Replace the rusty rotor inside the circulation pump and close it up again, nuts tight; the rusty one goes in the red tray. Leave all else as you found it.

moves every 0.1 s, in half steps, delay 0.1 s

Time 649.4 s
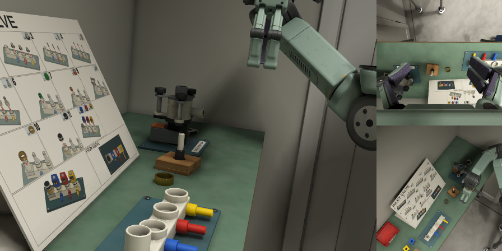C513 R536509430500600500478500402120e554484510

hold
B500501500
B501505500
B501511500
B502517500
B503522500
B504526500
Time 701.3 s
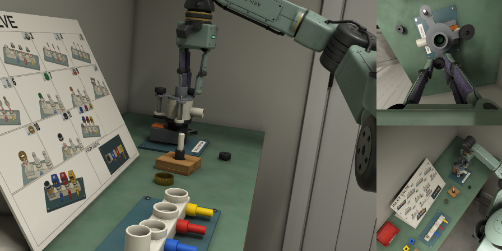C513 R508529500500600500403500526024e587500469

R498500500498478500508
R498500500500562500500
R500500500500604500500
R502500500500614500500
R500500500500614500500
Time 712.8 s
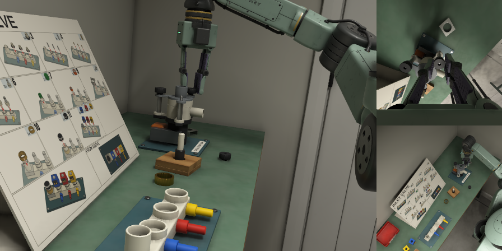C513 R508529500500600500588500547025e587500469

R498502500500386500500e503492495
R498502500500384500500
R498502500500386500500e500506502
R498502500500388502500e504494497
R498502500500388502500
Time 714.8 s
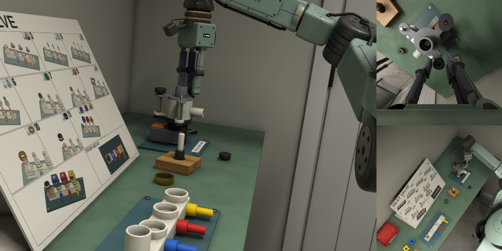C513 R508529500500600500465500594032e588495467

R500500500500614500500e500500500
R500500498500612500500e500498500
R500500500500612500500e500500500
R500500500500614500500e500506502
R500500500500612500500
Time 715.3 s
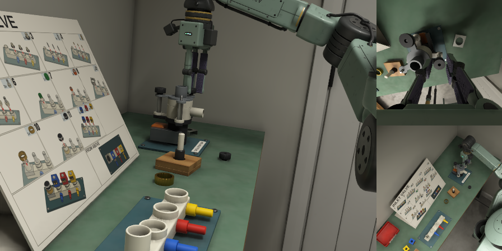C513 R508529500500600500563500578032e588496467

R500500500500614500500e500496498
R500498500500612500500e500502500
R500500500500614500500e500504502
R500500500500614500500e500500500
R500500500500614500500e500502500
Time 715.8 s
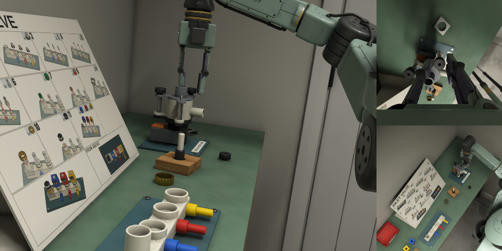C513 R508529500500600500599500486032e588495467

R500500500500614500500e500500500
R498500500500600500489e500500500
R500500500500524500500
R500500500500438500500
R500500500500394500500
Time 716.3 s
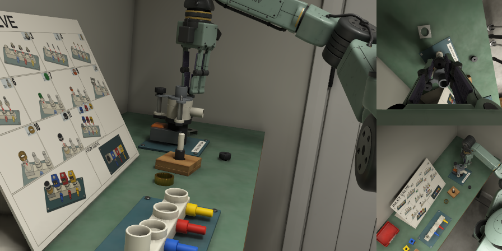C513 R508529500500600500585500448025e588497468

R500500500500386500500
R500500500500388500496e498508502
R500500500500386500500e502496498
R500500500500386500500
R500500502500386500500
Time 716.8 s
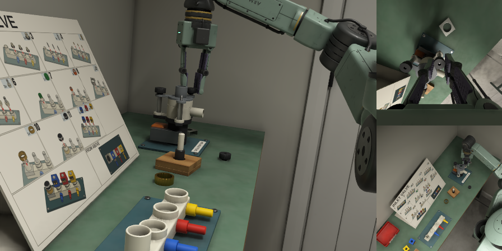C513 R508529499500600500588500547024e587499469

R498500502500386500500e498500500
R498500500500388500500
R498500500500386502500
R498500500500384502500e502494498
R498500500500388500500
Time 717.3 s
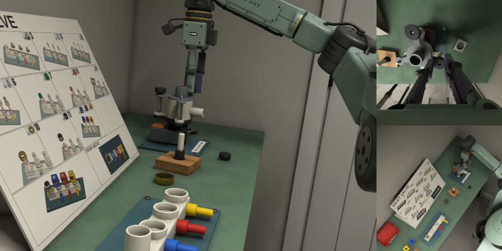C513 R508529499500600500504500600024e587500469

R498500500500386500500
R498500500500386500500e502494498
R498500500500388500500
R498500500500386500500e498504502
R498500500500384500500e500498500
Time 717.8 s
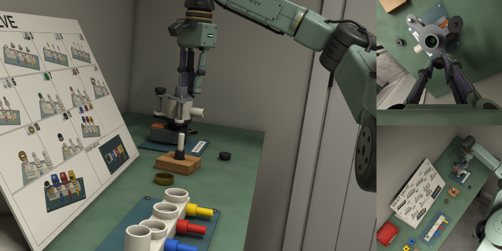C513 R508529500500600500416500555024e587500469

R498500500500384500500e501490496
R498500500500400500510
R498500500498476500507
R498500498500562500500
R500500500500606500500
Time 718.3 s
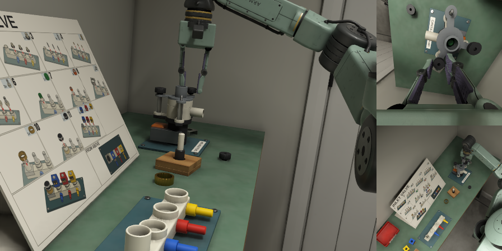C513 R508529500500600500401500517032e587498468

R500500500500614500500
R500500500500616500500
R500500500500612500500e502496498
R502498500500614500500e502504502
R500500500500614500500e500504502
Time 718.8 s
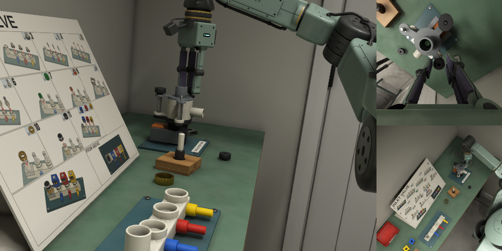C513 R508529500500600500465500594032e588495467

R500500500500614500500e500502500
R500500500500612500500e502498498
R500500500500614500500e502496498
R500500500500612500500e500502502
R500500500500614500500e500506502
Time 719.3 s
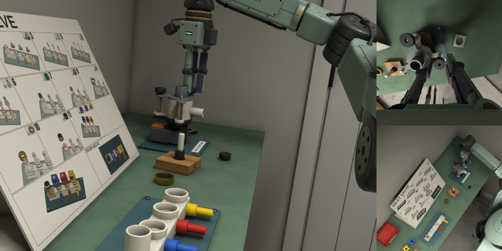C513 R508529500500600500562500578032e588495467

R498500500500616500500
R500500500500614500500e502498498
R500500500500614500500e500504502
R500502500500610500500e501508504
R500500500500614500500
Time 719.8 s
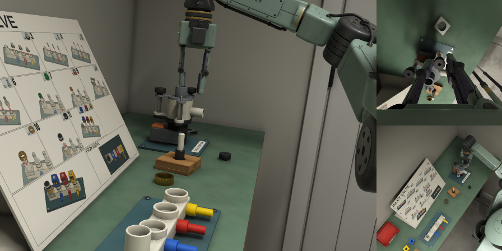C513 R508529500500600500599500486032e588496467

R500500500500614500500e500498500
R500498500500606500500
R500500500500570500500
hold
hold
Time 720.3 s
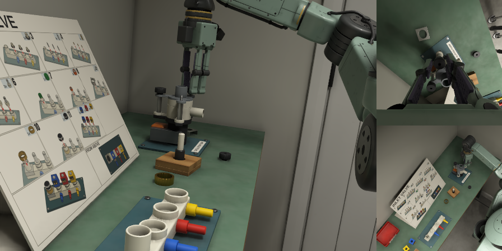C513 R508528500500600500565500424032e588494467

hold
R500500500500454500490
R500500500500408500500
R498500500500388500500e493528511
R498500500500384500500
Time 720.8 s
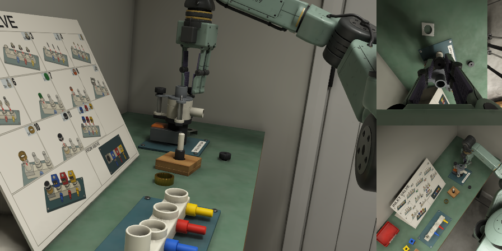C513 R508529500500600500594500466025e588497468

R500500500500384500500
R500500500500388500496e500498500
R500500500500388500500
R500500500500386500500
R500500500500386500500e502494498
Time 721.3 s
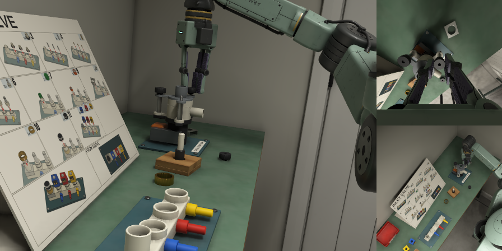C513 R508528500500600500576500565024e587500469

R500500500500386500500
R500500500500388500500
R500500500500388500500e500500500
R500500500500386500500e503490495
R500500500500386500500
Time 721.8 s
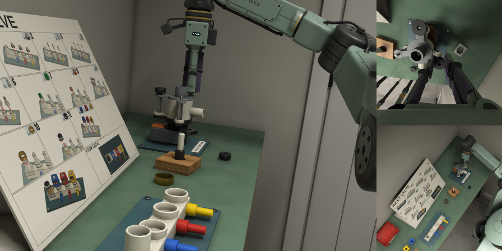C513 R508528499500600500483500598024e587499469

R498500500500388500500e504500497
R498500500500388502500e502494498
R498500500500386502500
R498500500500386500500e498506502
R498500500500386500500e500496498
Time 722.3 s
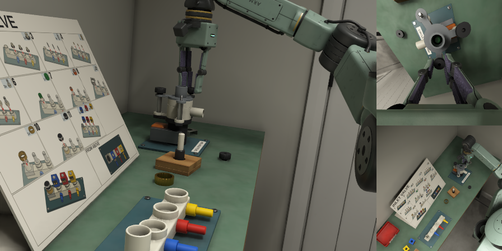C513 R508528500500600500406500535024e587499469

R498500500500402502510
R498500500500476500508
R498500500500560500500
R500500500500606500500e507474489
R502500500500614500500
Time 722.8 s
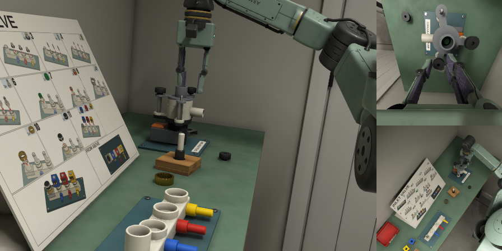C513 R508529499500600500407500537033e587497468

R500498500500614500500e503488494
R498500500500612502500e500504502
R500502500500614500500e500506502
R502500500500616500500e500502502
R500500500500612500500e500500500
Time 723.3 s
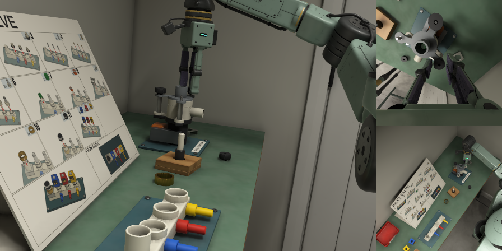C513 R508528500500600500485500599033e588496467

R498500500500614500500e500500500
R500500500500614500500e500500500
R500498500500612500500e500500500
R500500500500614500500e500502500
R500500500500614500500e500500500
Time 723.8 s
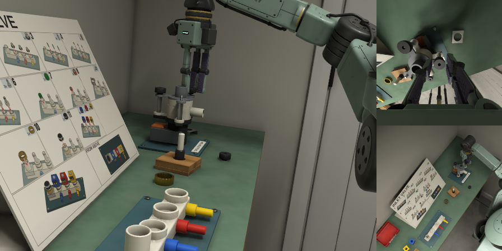C513 R508528500500600500578500563033e588496467

R500500500500612500500e502498498
R500500500500614500500e500500500
R500500500500614500500e500504502
R500500500500612500500
R500500500500614500500e500500500
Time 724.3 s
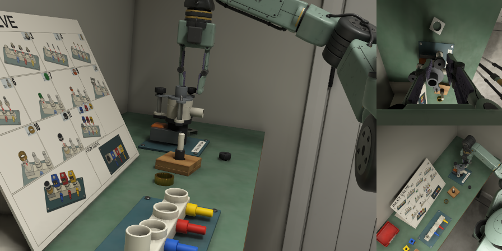C513 R508528500500600500594500465033e588495467

R500500500500598500489e498506502
R500500500500520500500
R500500500500438500500
R500500500500394500500
R500502500500386500500
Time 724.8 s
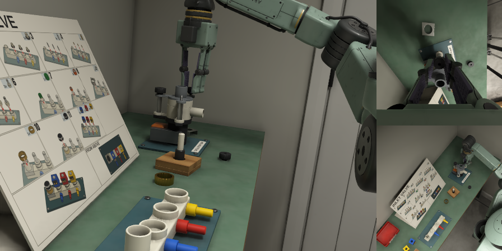C513 R508528500500600500595500467025e587498468

R500502500500386500500e498504502
R500502500500386500496
R500502500500386500500e498504502
R500502500500384500500e502494498
R498502500500388500500
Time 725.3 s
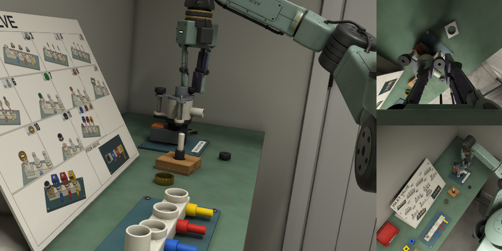C513 R508528499500600500576500565024e587499469

R498502500500388500500
R498502500500386500500e498498500
R498502500500384500500
R498502500500386500500
R498502500500388500500e502496498
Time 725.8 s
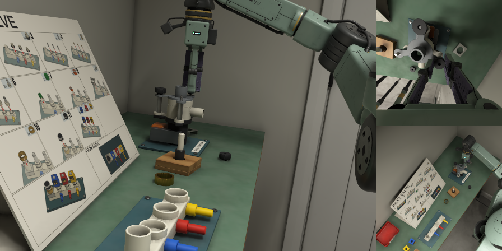C513 R508528500500600500483500599024e587500469

R498502500500386500500e503490495
R498502500500388502500
R498500500500388500500e502508502
R498500500500384500500e502494498
R498500500500386500500
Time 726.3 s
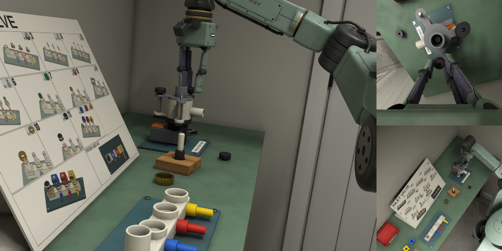C513 R508528500500600500406500535024e587499469

R498500500500394500500
R498496500500432500500
R498492500
hold
hold
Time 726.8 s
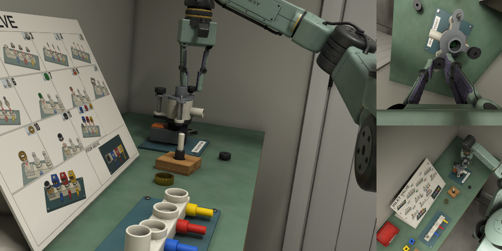C513 R508527500500600500401500485024e586500469

hold
R500486498
R504476499500504500500
R522476499500516500500
R542488498500526500500
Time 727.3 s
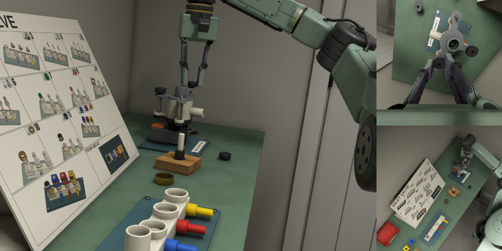C513 R510524500500600500400500490024e587498468

R554506498498532500500
R556524498498534500500
R554536498498534500500
R552542499500534500500
R546546500500534500500e555512488
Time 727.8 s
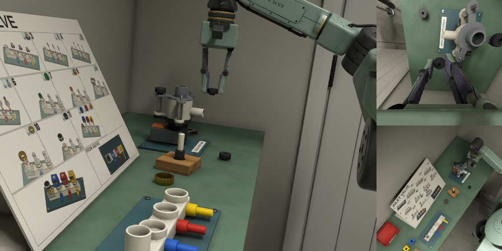C513 R524530499499600500402499521024e602501467

R540550498500534500500
R536554499500536500500
R530556500500534500500
R526560500498534500500
R522560499498534500500
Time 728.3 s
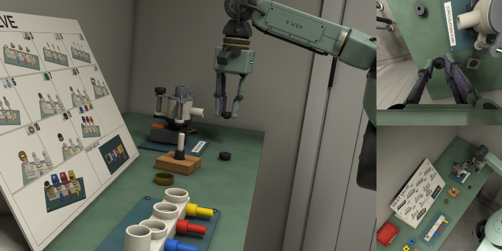C513 R533544499500600500414500550024e614506465

R516562500500534500500
R510560499500532500500
R506550499500526500500
R502536502500520500500
R500518500500510500500
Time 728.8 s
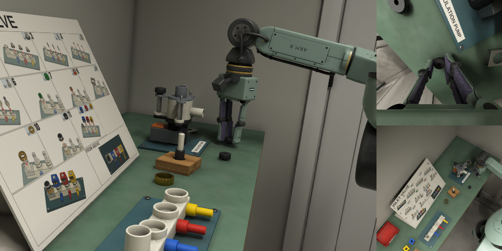C513 R536558499500600500430500571024e618511464

hold
hold
R500500500500500500500
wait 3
R500500500500500500514
R500502500
hold
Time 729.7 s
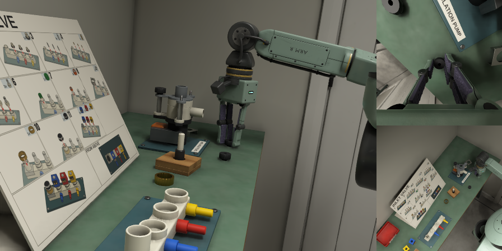C513 R536558499500600500431500572027e618512464

hold
hold
hold
R496472501500508500496
R490442499500520500500
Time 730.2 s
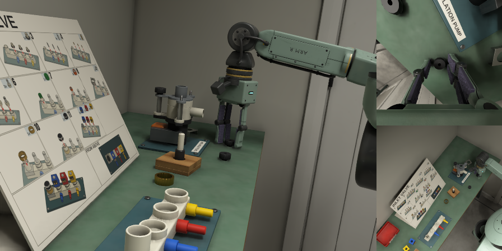C513 R536558499500600500431500573039e618511464

R479418495500530500500
R467408495500536500500
R452406493500536500500
R442410490500538500500
R432418489500538500500e423466511
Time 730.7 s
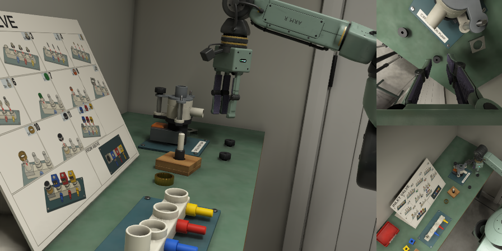C513 R527536498499600500455500589035e606496464

R424424489500538500500e412490520
R413436486500538500500e402500520
R407448485500538500500e395494513
R403470483500538500500
R405496485500536500500
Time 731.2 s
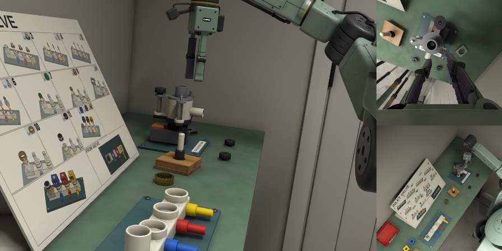C513 R505518494500600499489500599035e581494467

R419530487502536500500
R444558492502532500500
R473560498500524500500
R490542499500514502500
R498520500500508502500
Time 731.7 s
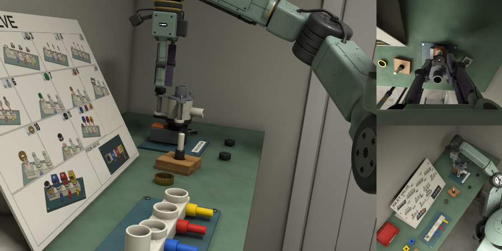C513 R490528491501600500516500599035e572497468

hold
hold
R500500500
R500500500500498500483
hold
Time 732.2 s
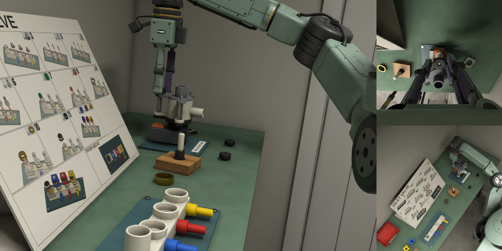C513 R490529491500600500518500598033e573497468

hold
hold
R500500502500494500500
R500500502500456500500
R500500502502414500500
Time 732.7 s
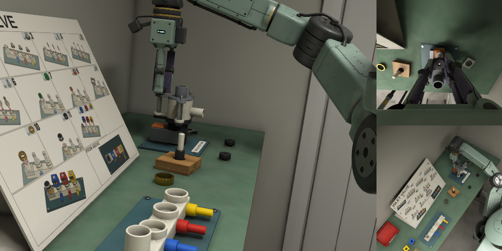C513 R490529491500600500505500600024e572498468

R500500500502392500490
R500500502500388500500
R500500502500390500500e500500500
R500500502500388500506e504492497
R498500502500390500500
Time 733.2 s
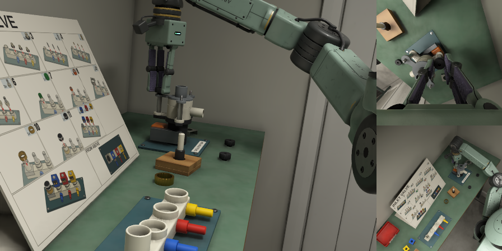C513 R490529491500600500419500559024e572499469

R498500502500388500500
R498500502500386500500e502496498
R498500502500390500500
R498500502500388500500
R498500500500390502500
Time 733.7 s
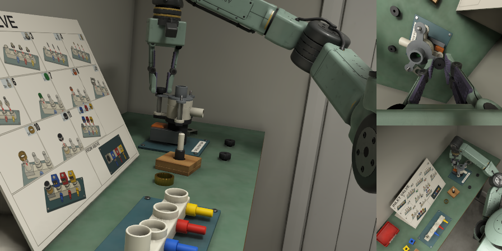C513 R490529491500600500408500462024e572500469

R498500500500388502500
R498500500500402500510
R498500500500480500508
R498500500500562502500
R500500500500604502500
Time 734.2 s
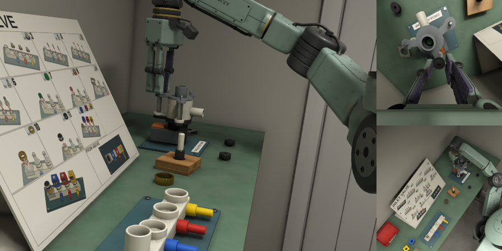C513 R490529491500600500429500430033e571502470

R502500500500614500500
R500500500500614500500e505478491
R500500500500614500500
R500498500500614500500
R500500500500614500500
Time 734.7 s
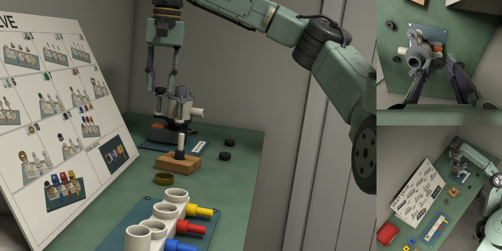C513 R490529491500600500403500526032e572497468

R500500500500612502500
R500500500500612502500
R500498500498614502500
R500500500498616500500e502494498
R500500500500616500500
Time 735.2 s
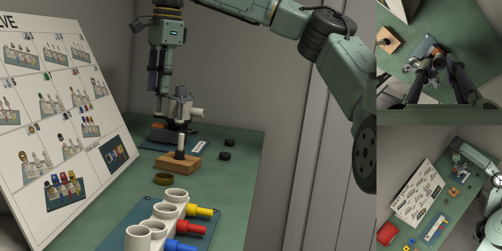C513 R490529491500600500472500596032e573493466

R500500500500614500500e501492496
R500500500500614500500e500504502
R500500502500598500489
R500502500500520500500
R500500500500438500500
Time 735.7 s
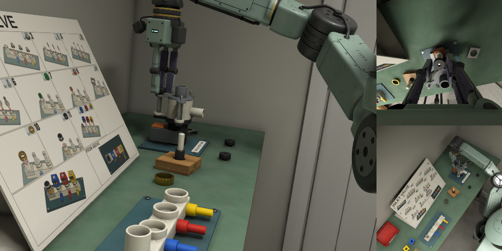C513 R490529491500600500547500588026e574493466

R500500500500396500500
R500500500500386500500
R500500500500386500495
R500500502500386500500
R500500502500386500500
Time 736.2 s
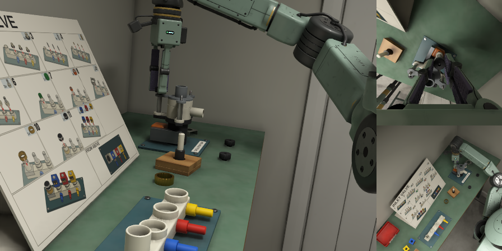C513 R490529491500600500452500588024e572498468

R500500502500386500500
R500500502500388500500e500502500
R500500502500386500500
R498500502502386500500
R498500502502388500500e498502500
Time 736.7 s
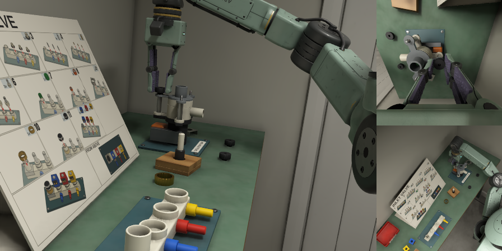C513 R490529491500600500400500503024e572501469

R498500502500388500500e503488495
R498500502500386500500
R498500502500384500500
R498500500500400500510
R498500500500480502508
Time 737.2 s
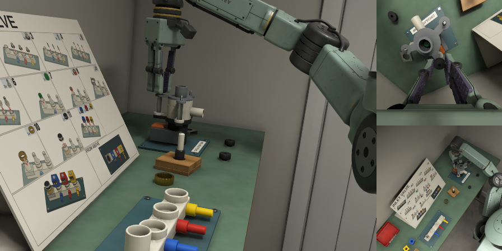C513 R490529491500600500444500417026e571501469

R498500500500562502500
R500500500500604500500
R500500500500612500500
R500500500500614500500e507476491
R500500500500614500500
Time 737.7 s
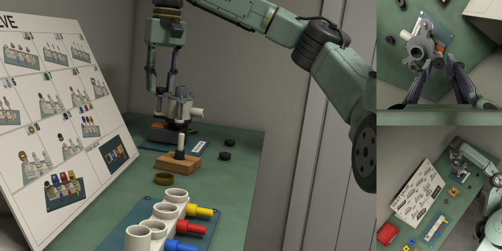C513 R490529491500600500401500484032e573498468

R500500500500614500500
R500500500500614500500
R500498500500616500500
R500500500500616502500e503492495
R500500500500612502500e504502499
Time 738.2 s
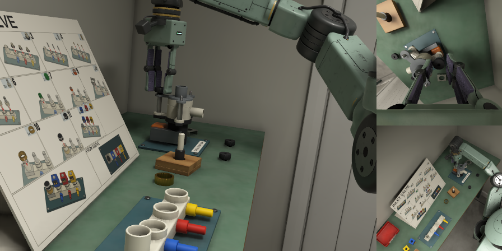C513 R490529491500600500436500577032e573493466

R502500500500614500500
R500498500498614500500e500498500
R500500500500612500500e500504502
R500502502500614500500
R500500500500608500500e500506502
